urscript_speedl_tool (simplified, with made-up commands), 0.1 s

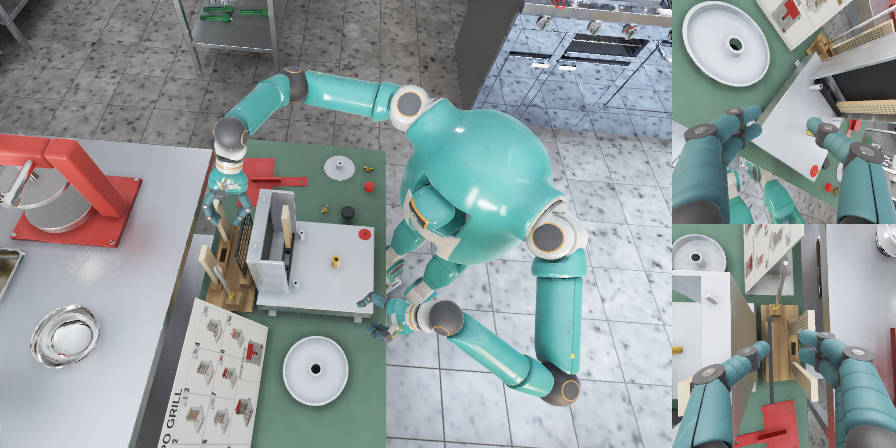R -234 845 469, -16 89 -42, -99 -16 5, 32, tips 0 -25 145, 12 24 147, -12 24 147. L 133 952 254, -60 77 21, -46 -55 70, 50, tips 0 34 146, 12 -33 147, -12 -33 147. Base. Camera 1174, 5 88 48, 100 -5 0

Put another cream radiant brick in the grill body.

right: speedl(in_tool([-0.024, 0.141, 0.184, 0.26, 0.02, 0.10]), a=5)
right: rq_move(191)
right: set_thumb([0.000, 0.000, 0.000])
right: set_index([0.000, 0.000, 0.000])
right: set_middle([0.000, 0.000, 0.000])
left: speedl(in_tool([0.000, 0.000, 0.000, 0.00, 0.00, 0.00]), a=5)
left: rq_move(154)
left: set_thumb([0.000, 0.000, 0.000])
left: set_index([0.000, 0.000, 0.000])
left: set_middle([0.000, 0.000, 0.000])
set_base([0.000, 0.000, 0.00])
